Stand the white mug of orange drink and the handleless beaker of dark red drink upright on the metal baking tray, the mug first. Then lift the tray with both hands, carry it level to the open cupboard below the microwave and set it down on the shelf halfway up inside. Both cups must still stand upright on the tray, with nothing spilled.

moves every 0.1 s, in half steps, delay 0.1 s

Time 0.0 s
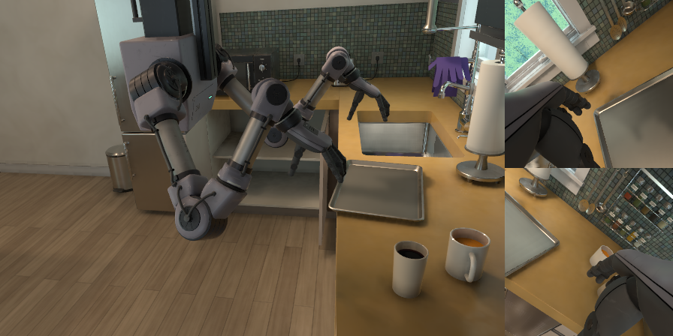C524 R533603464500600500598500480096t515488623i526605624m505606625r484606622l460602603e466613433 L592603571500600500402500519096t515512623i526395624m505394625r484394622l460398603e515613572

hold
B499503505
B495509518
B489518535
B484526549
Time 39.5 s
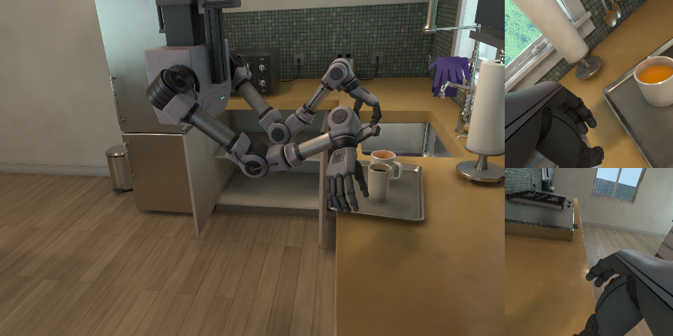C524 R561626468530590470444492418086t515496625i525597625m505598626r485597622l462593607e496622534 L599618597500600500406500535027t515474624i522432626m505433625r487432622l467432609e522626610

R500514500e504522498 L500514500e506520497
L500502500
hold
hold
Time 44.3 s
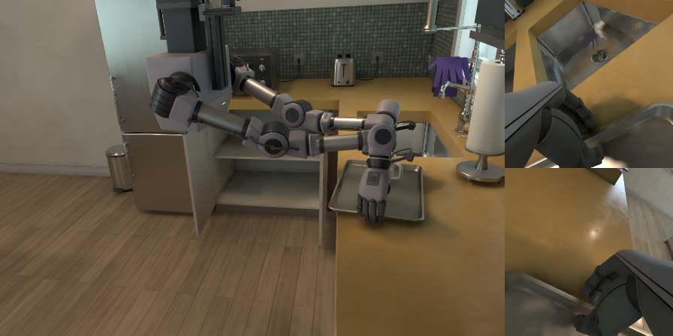C524 R584651490514598515454520413024t515526624i522566625m505566625r487568622l467568609e511605532 L618651580500598479477480405025t515474624i522434625m505434625r487432622l467432609e536604597

Ri500502501m500502501 Lm500498501
R500508503500500500500t500502500i500500501m500500501r500498500l500498500 L497508497t500499501i500500501m500500501r500502500l500502500
R500504503t500505500i500497501m500496501r500495500l501495500 L497504497t500496500i500503500m500504500r500505500l501505500
R499500504t500505500i500496500 L498502496t500495500i500504500m500504500r500505500l501505500
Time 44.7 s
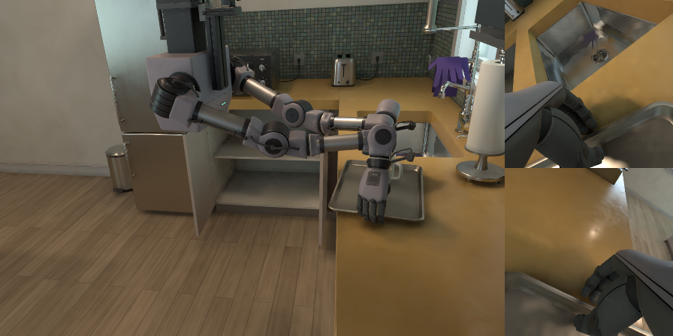C524 R584651490514598515454520414023t515527624i522565625m505565625r487566622l468567609e511605532 L618651580500598479477480405025t515474625i522434625m505434625r487433622l468433609e536604597

Rt500505500i499494500m500495500r500495500l501495500 L497502494t500494500i500505500m500505500r500505500l501505500
Rt500505500i499494500m500494500r500495500l501495500 Li500504500m500504500r500505500l501505500
R501500501t500505500i499494500m500494500r500495500l501495500 Lt500496500i500504500m500504500r500501500l501505500
R501500501t500505500i499494500m500494500r500499500l501495500 Lt500495500i500505500m500505500l500501500
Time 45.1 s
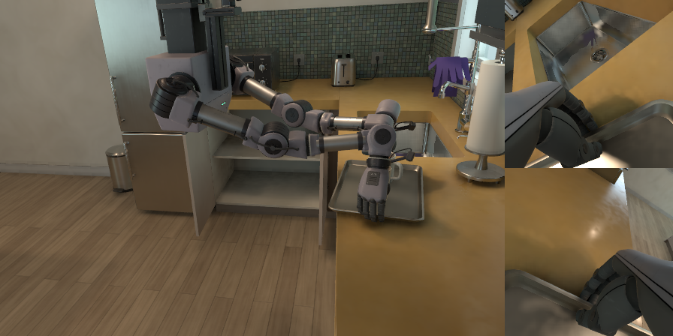C524 R584651491514598516454521413010t515534625i521559626m505559626r488561622l469561609e511605532 L618651580500598479476479405013t515467625i522440625m505440625r488438622l469439610e536604596

Rt500505500i499494500m500499500r500500499l500500499 L498500496t500495500i500505500m500505500
Rt500505498i500496498m500497498r500498499l500499500 L498502496t500495500m500499500
R500502503t502517493i499490495m500494496r500496499l500499500 Lt500495500i500500499
Rt503527487i499484492m500490495r500495498l500499500 Lt500494498i500505499m500503499r500502499l500502500
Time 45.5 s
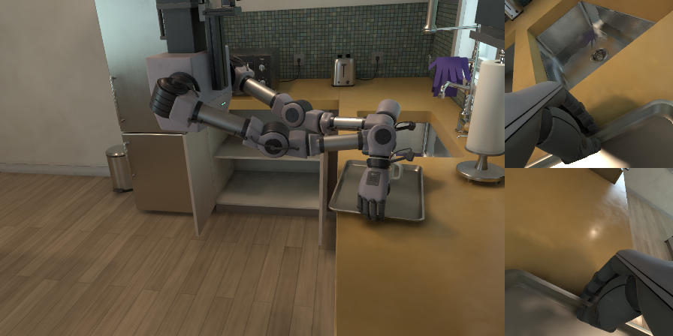C524 R584651491514598516454521413004t515537624i521556626m505557626r488561622l469560609e511605532 L618651580500598479476479405006t515463625i521443626m505442626r488438622l469439610e536604596

Rt504530485i499483492r500495498l500497499 Lt502483493i499512496m500508497r500504499
Rt504529486r500495498 Lt503473487i499518493m500511496r500505498l500504499
Rl500497499 Lt504470485i499518492m500511495r500505498l500504499
Rt505527487l500498500 Li499518492r500505498
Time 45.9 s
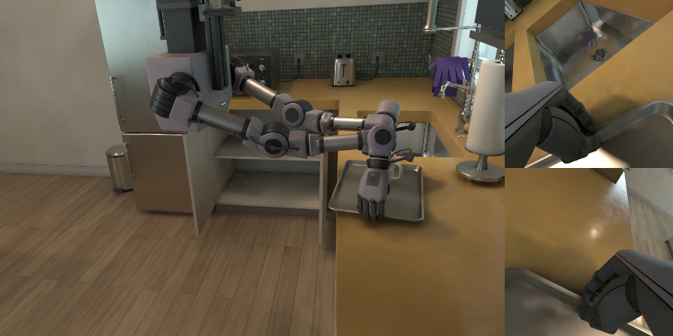C524 R584652491514598517455521413001t514539623i521555625m505555625r488560622l469560609e511605532 L618651580499598479476479405001t515460624i521444626m505444625r488439622l469439610e536604596

Rl500498500 Ll500503499
Lm500509496l500503499
R500498500 Ll500503499
R500494500 L499496499l500502500
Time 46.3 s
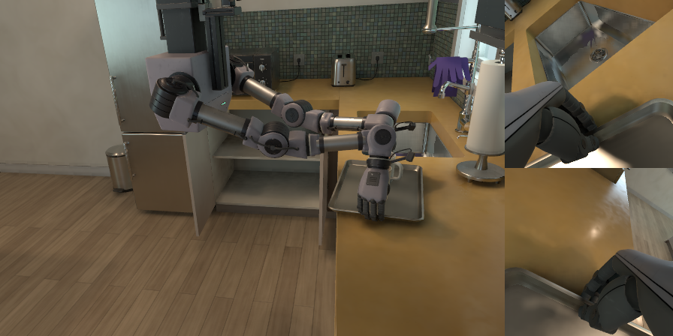C524 R584652491514598517455521413001t515539623i521555625m505555625r488560622l469560609e511605532 L617651580499598479476479405000t514460624i521444625m505444625r488439622l469439609e536604597

R500488500 L499490499
R501476499 L500478497
R504466498 L503466497
R504462498 L506460497
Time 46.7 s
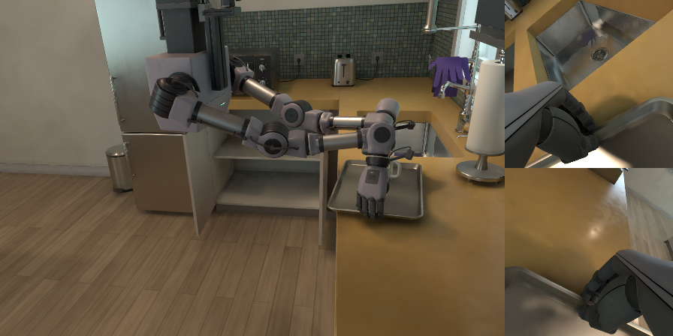C524 R583649491514598516455521413001t515539623i521555625m505556625r488561622l469559609e511605532 L617650579499598478476479405000t514459624i521444625m505444626r488437622l469440609e536604596

R503460500r501493497l500497499 L504458498t506472486m500510495l500502500
R503468500 L503468500
R503478500 L503478500l499503499
Rl499498500 Ll499503499
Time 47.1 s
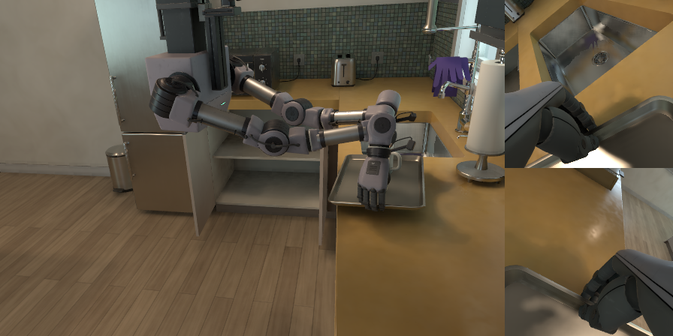C524 R584643491515598516455521413001t515540623i521555625m505556625r488562622l469559609e512603533 L617643579499598478476479405000t515459624i521444625m505444626r488437622l469440610e536602596

R501494499
Ll499502500
Rt506526487l499497499 L501494499l499502500
Ll499502500
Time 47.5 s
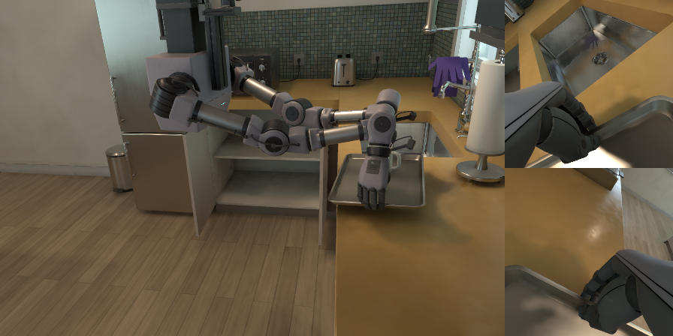C524 R583643491515598516455521413001t515540623i521555625m505556625r488562622l469559609e512603533 L617643579500598478476479405000t515459624i521444625m505444626r488437622l469440609e536602596

Lr500507498l499503499
R503494500500502503500l499498500 Ll499503499
R503494500502502504500l499498500 L503494500503498503500t506473486l499503499
R504494498502502507500t505526488l499498499 L504494498503498506500r501507497l499502500
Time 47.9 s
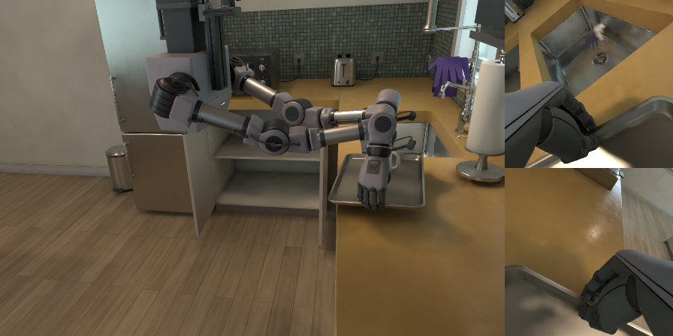C524 R583643491514598517455521413001t515540623i521555625m505556625r488562622l469560609e512603533 L617643579499598478476479405000t515459624i521444625m505444626r488437622l469440609e536602596

R504494498502502507500l499497499 L504492498504498507500m500511494l499502500
R504492498502502507500l499497499 L504492498504500507500l499502500
R501494499502500507500l499498500 L503494500504500507500l499503499
R501494499500500506500l499498500 Lt506473487l499503499
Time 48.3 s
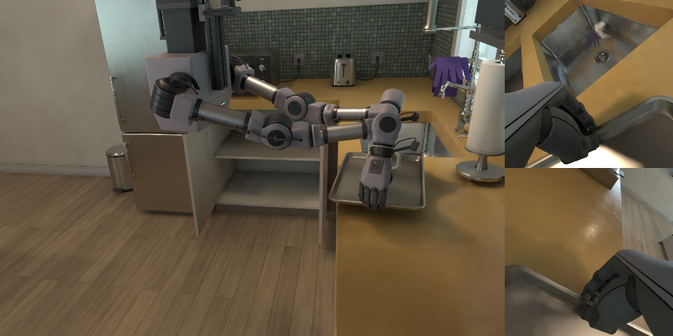C524 R584642491510598518454521414001t515539623i521555625m505556625r488562622l469560609e514598531 L617643579494598480476479405000t515459623i521444625m505444626r488437622l469440609e538597596

Rl499499500 Ll498502499
Rl499498500 L500494500501498501500l498501500
Rt506526488l499498500 Ll498501500
Rl499498499 Ll498501500
